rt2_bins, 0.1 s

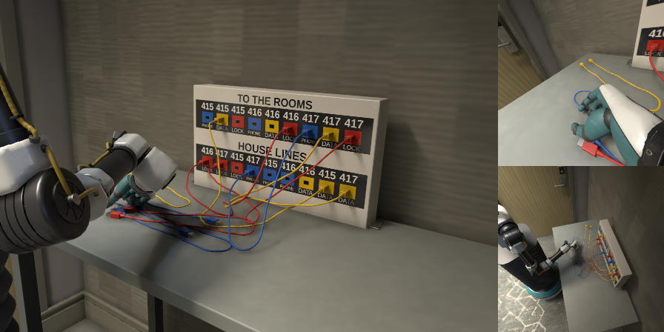R 419 -172 874, 0 75 -66, 100 1 1, 15, tips 15 26 124, 15 68 125, 7 44 74, -10 40 66, -21 39 59. Base. Camera -435 -649 1219, 95 16 -26, 18 -98 3

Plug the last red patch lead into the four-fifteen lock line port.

0 128 128 127 128 128 128 213 128 128 128 128 128 128 128 128 128 128 128 128 128 128 128 128 128 128
